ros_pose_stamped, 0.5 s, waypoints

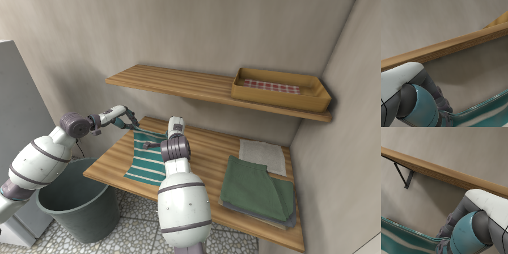R 840 -115 1011, 52 33 -79, 82 9 57, 0, tips 21 44 154, 30 61 154, 6 61 153. L 842 88 1011, 52 -36 -78, -81 9 -58, 0, tips 21 -45 155, 29 -63 155, 6 -62 154. Base. Camera 246 -394 1504, 78 26 -57, 33 -94 2
right_pose: {position: {x: 0.8399, y: -0.1149, z: 1.0107}, orientation: {x: 0.601, y: 0.730, z: 0.310, w: 0.098}}
right_gripper: {position: 0.0000}
right_thumb: {thumb_x: 0.0215, thumb_y: 0.0443, thumb_z: 0.1544}
right_index: {index_x: 0.0305, index_y: 0.0610, index_z: 0.1543}
right_middle: {middle_x: 0.0057, middle_y: 0.0612, middle_z: 0.1527}
left_pose: {position: {x: 0.8416, y: 0.0879, z: 1.0107}, orientation: {x: -0.594, y: 0.732, z: -0.320, w: 0.092}}
left_gripper: {position: 0.0000}
left_thumb: {thumb_x: 0.0208, thumb_y: -0.0452, thumb_z: 0.1547}
left_index: {index_x: 0.0294, index_y: -0.0630, index_z: 0.1549}
left_middle: {middle_x: 0.0060, middle_y: -0.0618, middle_z: 0.1544}
base: {forward: 0.0000, left: 0.0000, turn_left: 0.000}

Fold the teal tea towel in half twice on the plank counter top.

right_pose: {position: {x: 0.8548, y: -0.1158, z: 0.9971}, orientation: {x: 0.599, y: 0.730, z: 0.312, w: 0.101}}
right_thumb: {thumb_x: 0.0237, thumb_y: 0.0680, thumb_z: 0.1464}
right_index: {index_x: 0.0291, index_y: 0.0489, index_z: 0.1490}
right_middle: {middle_x: 0.0059, middle_y: 0.0589, middle_z: 0.1517}
left_pose: {position: {x: 0.8561, y: 0.0881, z: 0.9989}, orientation: {x: -0.595, y: 0.729, z: -0.323, w: 0.098}}
left_thumb: {thumb_x: 0.0234, thumb_y: -0.0703, thumb_z: 0.1458}
left_index: {index_x: 0.0290, index_y: -0.0481, index_z: 0.1493}
left_middle: {middle_x: 0.0065, middle_y: -0.0566, middle_z: 0.1520}
base: {forward: -0.0001, left: 0.0000, turn_left: 0.000}
